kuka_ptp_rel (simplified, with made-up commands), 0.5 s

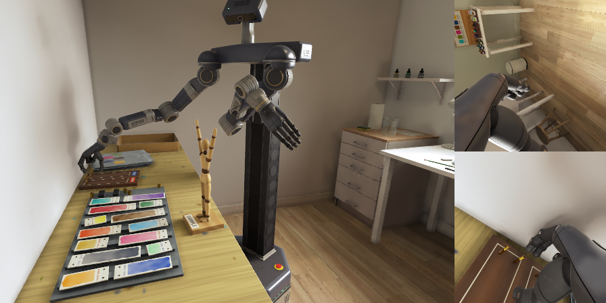R joints 54 51 -69 49 28 -46 34, 602 -482 75, 0 0 -100, 85 -53 0, 56, tips 15 11 124, 23 83 125, 6 83 125, -10 40 66, -21 39 59. L joints -69 46 82 135 -95 -93 -35, 199 341 312, -70 29 -65, -58 -76 29, 96, tips 15 12 123, 21 -106 124, 4 -106 125, -13 -107 122, -28 -104 102. Torso joints 644. Base. Camera 1049 868 533, -69 -67 -27, -70 71 1

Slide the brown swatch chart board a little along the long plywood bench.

R: PTP_REL {A1 -1.68, A2 -2.42, A3 0.30, A4 -4.59, A5 -1.58, A6 4.75, A7 0.31}
R: GRIP(56.0)
L: PTP_REL {A1 -0.06, A2 -0.02, A3 0.04, A4 0.09, A5 0.02, A6 0.00, A7 -0.03}
